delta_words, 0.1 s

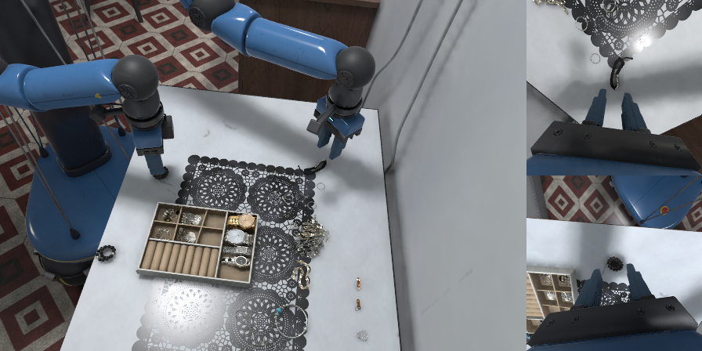R -187 689 527, 0 100 0, -16 0 99, 44. L 191 688 578, 0 100 0, -59 0 81, 30. Camera 745, 5 81 58, 100 -6 0

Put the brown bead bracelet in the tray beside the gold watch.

R down 18 away 2 L right 0
